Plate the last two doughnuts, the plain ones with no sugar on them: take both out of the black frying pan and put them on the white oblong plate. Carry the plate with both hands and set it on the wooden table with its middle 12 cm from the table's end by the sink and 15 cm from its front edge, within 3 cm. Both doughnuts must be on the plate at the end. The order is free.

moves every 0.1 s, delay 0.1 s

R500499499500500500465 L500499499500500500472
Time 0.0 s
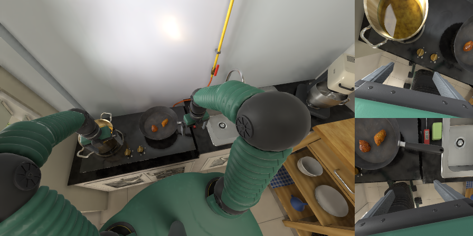C556 R525661336500600500593500537110e539542278 L415662313500600500593500537110e441548254

R496500503500502500500 L504498503500502500500
R490502509500505500500 L509498509500504500500
R481505516500509500500 L516498517500508500500
R473507523500513500500 L522498523500511500500
R468509528501516500500 L524497527500513500500
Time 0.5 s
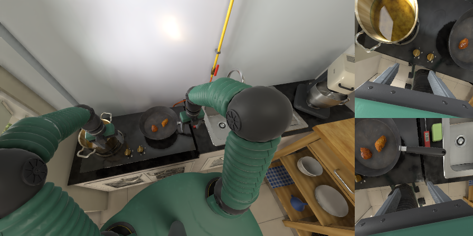C556 R517663343500600499597500525075e535545285 L421661319500600500596500527082e442549258

R465510531501518500500 L524497527501513500500
R464510532501518501500 L521497522501511500500
R463509532501518501500 L515498515501508500500
R463509532501518501500 L509498508500504500500
R463510532501518501500 L504498503
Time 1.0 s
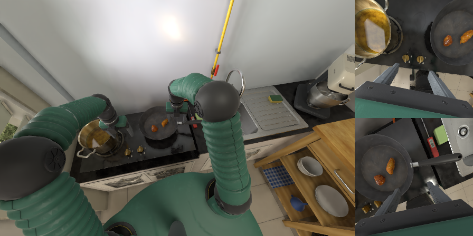C556 R498669360500600499600500492075e522556299 L431661330500600500599500510082e443553263

R463512532501518500500
R464515532501518500500
R469522527501515501500
R477529519502511501500
R487529511502507501500
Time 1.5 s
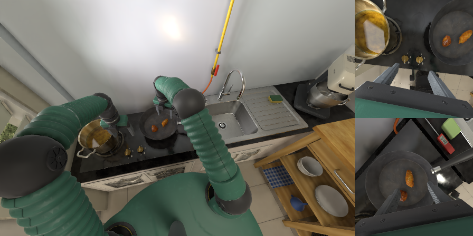C556 R482680374501600499593499464075e510575311 L431661330500600500599500510082e444552263

R495523505
R500513501
R501505500
R501500499
hold
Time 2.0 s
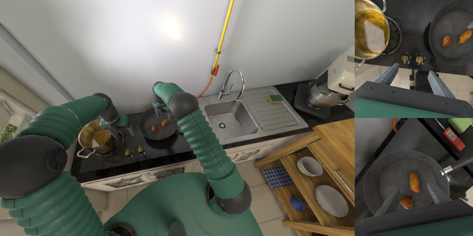C556 R480687376500600500592500462075e508579314 L431661330500600500599500510082e444552263

hold
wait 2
R501497499 L500498499
L501497498
hold
hold
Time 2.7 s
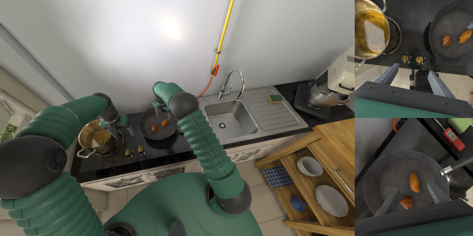C556 R480687376500600500593500462075e508579313 L431660329500600500599500510082e444552263

hold
R500506497500500500483
R500514495
R500521495
R500524495
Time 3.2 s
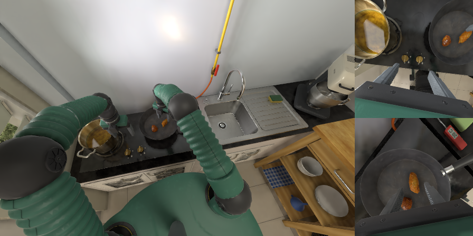C556 R480692375500600500593500462058e507581314 L431660329500600500599500510082e444552263

R500523497500501500500
R500520498
R500517499500500500500
R500513499
R501507499
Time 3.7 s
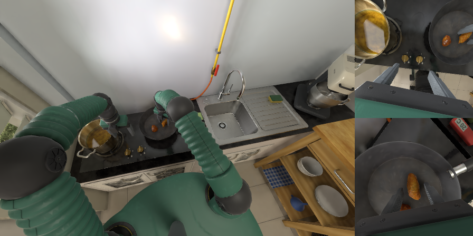C556 R480703374500600500592499461058e506588317 L431660329500600500599500510082e444552263

hold
hold
hold
R500498499500500500466
hold
hold
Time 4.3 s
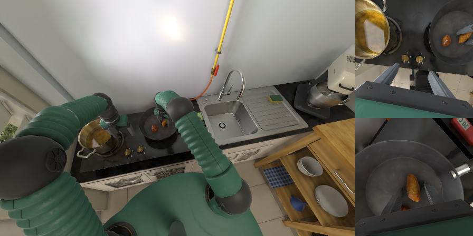C556 R480704374500600500592500461048e506588317 L431660329500600500599500510082e444552263

hold
R501499499500500500495
hold
hold
hold
R500488499
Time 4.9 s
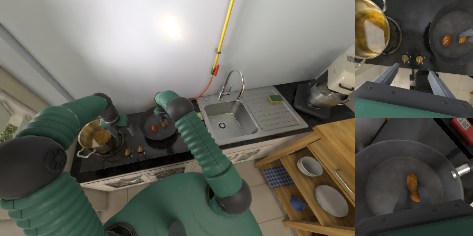C556 R480704374500600500592500461023e506588317 L431660329500600500599500510082e444552263

R500477499
R500463500
R502454499
R505448497500498500500
R508446494500495500500 L501499500
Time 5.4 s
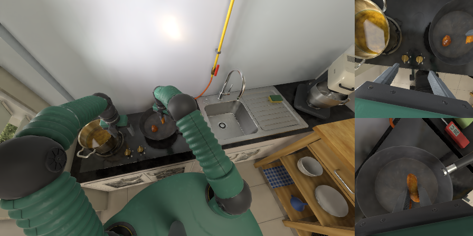C556 R480688374500600500592500462023e509576312 L431660329500600500599500510082e444552263

R516448490500490500500 L506501505
R523451486499486500500 L513504511
R527455483499483500500 L521508519500499500500
R530459482499482499500 L526510526
R531460482499481499500 L530513530501498500500
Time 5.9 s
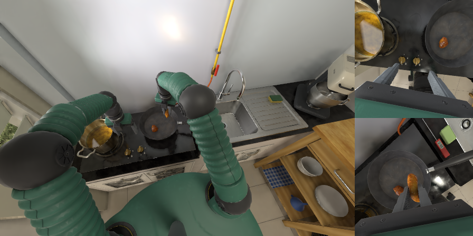C556 R490663368499600501599501484022e520558301 L437663336500600499599500511082e446557270

R531460482499481499500 L533514532501498500500
R530460482499481500500 L534514533501498500500
R530461482499481499500 L534514533501498500500
R529463483499482499500 L533517533501498500500
R525467484499484499500 L530520531
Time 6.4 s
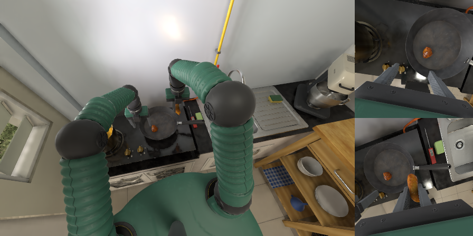C556 R506642359500600501598500518022e532547288 L454671353500600499599500514082e453572284

R519474488500488499500 L522526523501499500500
R512482491500492499500 L514529514
R506490494499496500500 L506525506
L501518501
L499509500
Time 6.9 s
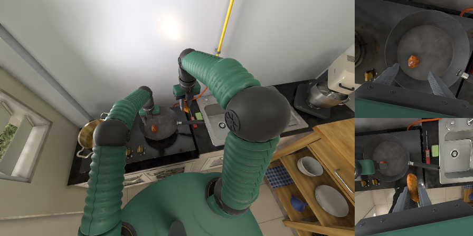C556 R513633354499600500594500534022e536544282 L463685362500600499599501516082e457584292

R499499498500500499500
hold
hold
hold
hold
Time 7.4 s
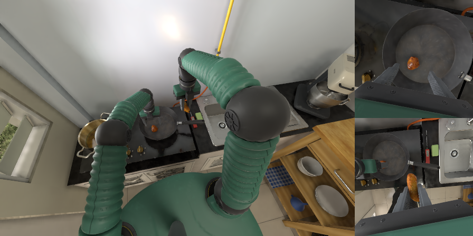C556 R513633354500600500594500534022e536544282 L463687363500600500599500516082e457585292

hold
L499498498
R498498499
hold
R499499498 L499499499
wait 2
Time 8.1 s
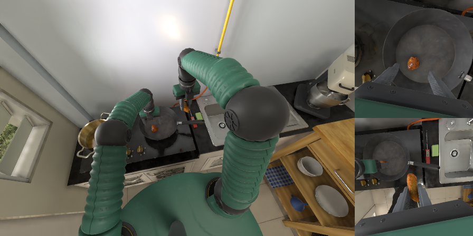C556 R513633354500600500594500534022e536544282 L462687362500600500599500516082e457585292

L499506498501497500485
L499515498501495500500
L499522498500495500500
L499524500500496499500
L499523499500497499500
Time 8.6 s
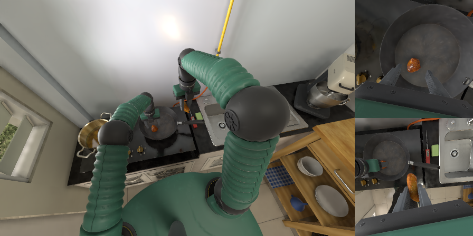C556 R513633354500600500594500534022e536544282 L462695362500600500597500522067e457589294

L500520499
L500516499
L500513499
L500507499
hold
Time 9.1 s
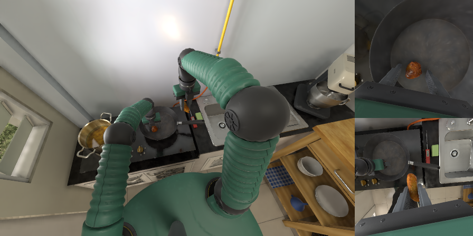C556 R513633354500600500594500534022e536544282 L462704362500600500597500524067e457595295

hold
hold
hold
L499499499500500500464
hold
hold
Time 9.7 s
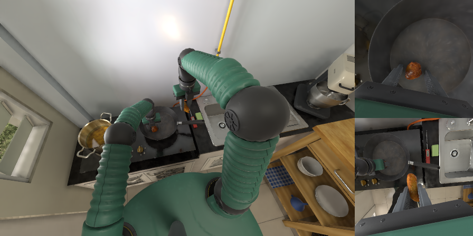C556 R513633354500600500594500534022e536544282 L462704363500600500597500524046e457595295

hold
hold
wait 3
L500488498
L500476498
L500463498
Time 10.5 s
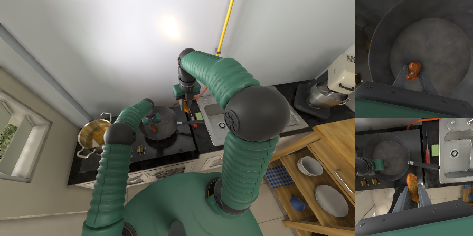C556 R513633354500600500594500534022e536544282 L462701362500600500597500524031e457592294

L499454498
L495448494
L490447489500499500500
L483451481
L476457474499498500500
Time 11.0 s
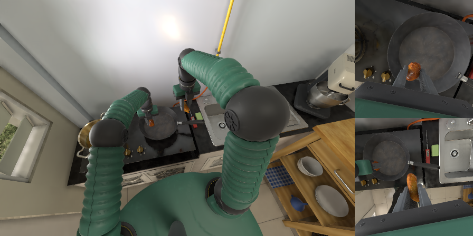C556 R513633354500600500594500534022e536544282 L460677360500600501597499524031e455574286

L471462469499498500500
L469464466499498500500
L468466465499498500500
L468466465499497500500
L468466465
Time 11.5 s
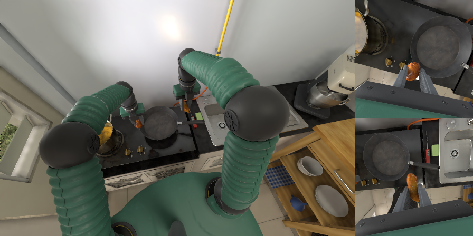C556 R513633354500600500594500534022e536544282 L445658344501600501596499528031e449556269

R500498499 L469467465499498500500
L469467465499497500500
L469467465
L470469467499498501500
L473472471499498500500
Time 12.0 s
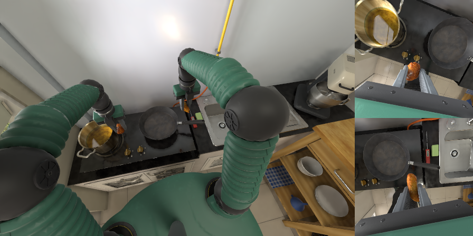C556 R513633355500600500594500534022e536544282 L429641326501600501595499532031e446546252

L480478478499498500500
L486485484
L492492491
hold
hold
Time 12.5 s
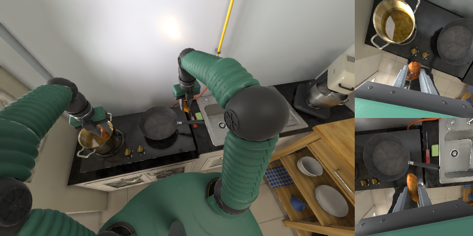C556 R513633355500600500594500534022e536544283 L421633318500600501594499534031e446544246

hold
hold
L501498499
hold
hold
L501499499
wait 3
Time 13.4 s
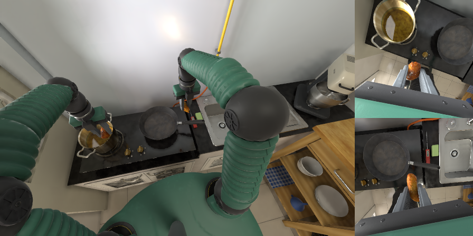C556 R513633355500600500594500534022e536544283 L421633318500600500594500534031e446544246

B500498497
B498491489
B496482477
B494473465
B492465454
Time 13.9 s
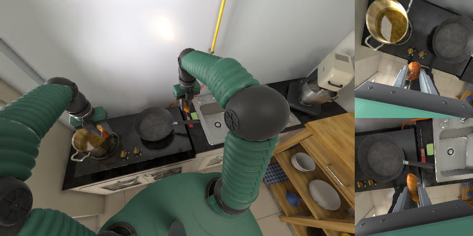C556 R515633355501600500594499534022e540544284 L423633318501600501594499534031e450544247

B490457445
B489452437
B487448431
B486445427
B486444425
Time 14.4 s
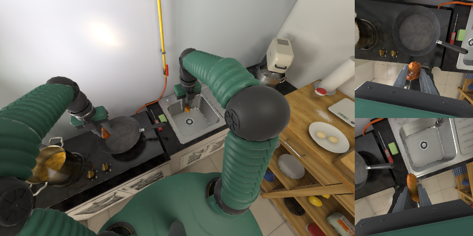C556 R514633355500600500594500534022e537544282 L422633318500600500594500534031e447544246

B486444426
B486445428
B487449432
B488454439
B490460447
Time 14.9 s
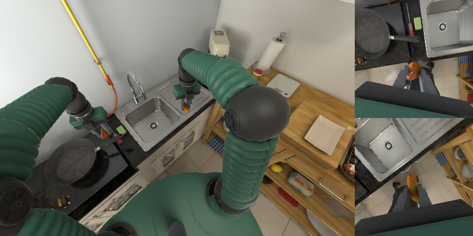C557 R512633354500600500594500534022e535544281 L421633317500600500594500534031e445544245

B493467457
B495476468
B497485480
B499494491
B502498494
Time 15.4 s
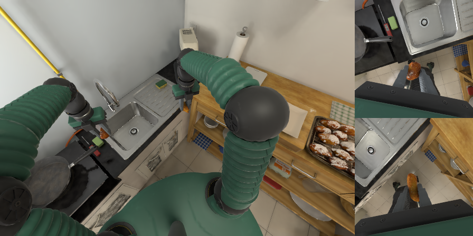C557 R511633354500600500594500534022e533544281 L419633317500600500594500534031e443544245

B506497488
B510495479
B514492469
B518490460
B521488452
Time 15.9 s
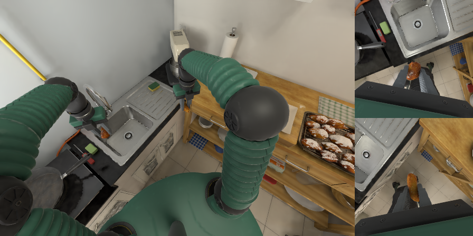C556 R513633355501600500594499534022e537544283 L422633318501600501594499534031e447544247

B524486445
B527484439
B529483433
B531482428
B532481424
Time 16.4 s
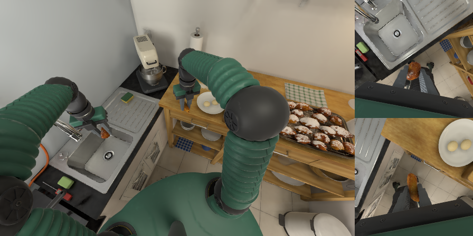C556 R513633355500600500594500534022e537544283 L422633318500600500594499534031e447544247

B533480422
B534479421
B534479420
B534479421
L502498499 B533480424
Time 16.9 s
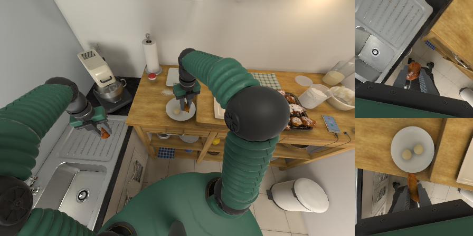C556 R513633355500600500594500534022e537544282 L422633318500600500594500534031e447544246

B531481427
B529482431
B527484437
B525486443
B522487450
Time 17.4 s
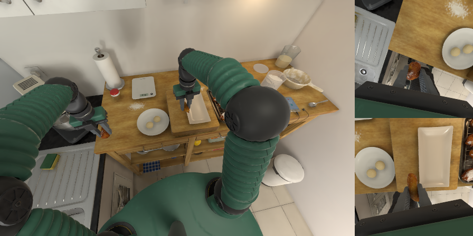C556 R513633354500600500594500534022e536544282 L421633318500600500594500534031e446544246

B518489457
B515492466
B511494475
B507496484
B503498493
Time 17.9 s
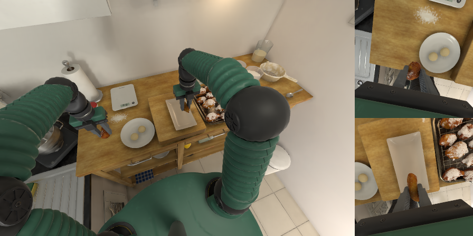C557 R513633354500600500594500534022e536544282 L421633317500600500594500534031e446544245

hold
hold
hold
hold
hold
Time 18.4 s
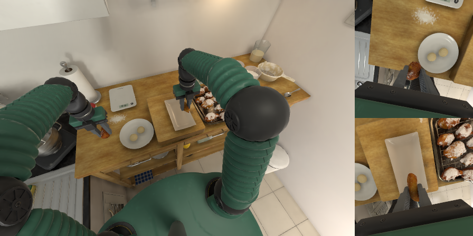C556 R513633355500600500594500534022e536544283 L421633318500600500594500534031e446544246

hold
hold
R497503506
R493508514
R489514524500501500500
R486518531
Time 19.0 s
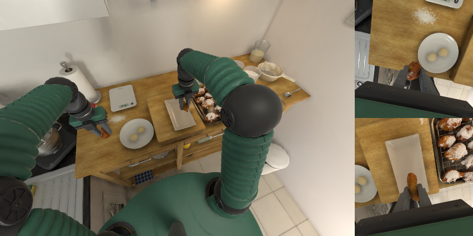C556 R511636359500600500594500534022e533547289 L421633318500600501594500534031e446544246

R484522536
R484524536501501500500
R487527528
R492528519 L502499499
R497527509 L510500502
